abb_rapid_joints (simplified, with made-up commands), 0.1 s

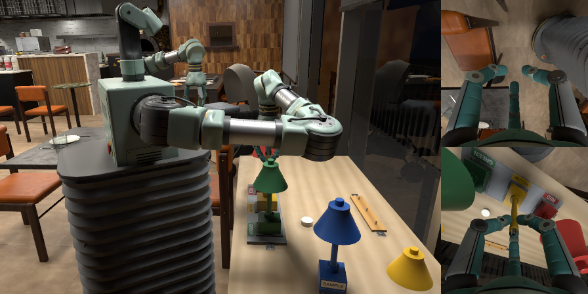R joints 82 34 -68 124 -140 138 158, 398 -133 191, 0 0 -100, 54 84 0, 9, tips 0 -13 146, 11 6 145, -10 5 146. L joints 126 74 -103 121 -117 130 -90, 354 379 288, 0 0 -100, -2 -100 0, 29, tips 0 23 146, 20 -11 146, -19 -11 146. Torso joints 334. Base. Camera -130 -935 559, 39 86 -32, 91 -42 -3
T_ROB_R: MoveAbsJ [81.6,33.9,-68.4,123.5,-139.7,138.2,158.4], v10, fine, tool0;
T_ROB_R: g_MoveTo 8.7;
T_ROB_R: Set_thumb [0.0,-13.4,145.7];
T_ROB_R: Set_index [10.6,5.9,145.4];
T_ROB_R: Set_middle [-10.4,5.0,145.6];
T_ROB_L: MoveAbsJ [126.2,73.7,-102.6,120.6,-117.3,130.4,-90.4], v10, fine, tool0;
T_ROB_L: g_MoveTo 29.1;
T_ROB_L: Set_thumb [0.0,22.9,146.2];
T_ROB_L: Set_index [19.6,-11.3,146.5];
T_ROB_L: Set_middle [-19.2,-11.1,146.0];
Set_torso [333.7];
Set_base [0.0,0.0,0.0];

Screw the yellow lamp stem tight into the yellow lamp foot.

T_ROB_R: MoveAbsJ [81.8,34.0,-68.3,123.6,-139.5,138.4,158.4], v20, fine, tool0;
T_ROB_R: g_MoveTo 0.0;
T_ROB_R: Set_thumb [0.0,-2.6,140.0];
T_ROB_R: Set_index [-3.7,0.3,137.5];
T_ROB_R: Set_middle [1.6,-5.6,137.3];
T_ROB_L: g_MoveTo 29.0;
T_ROB_L: Set_thumb [0.0,23.4,146.2];
T_ROB_L: Set_index [19.6,-11.3,146.4];
T_ROB_L: Set_middle [-19.2,-11.2,146.0];
Set_base [-0.1,-0.1,0.0];
